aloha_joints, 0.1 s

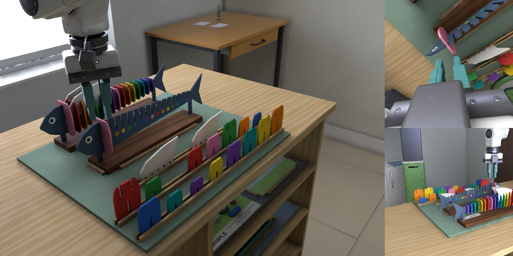R joints -86 75 102 57 -84 -72 32, 681 472 954, 1 0 -100, -8 -100 0, 20. Torso joints 583. Camera 25 604 1259, 78 -40 -48, -47 -88 -2
[-1.507, 1.314, 1.778, 0.991, -1.463, -1.254, 0.552, 0.21, 0.583]

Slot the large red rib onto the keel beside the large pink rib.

[-1.587, 1.317, 1.794, 1.084, -1.444, -1.253, 0.699, 0.21, 0.583]
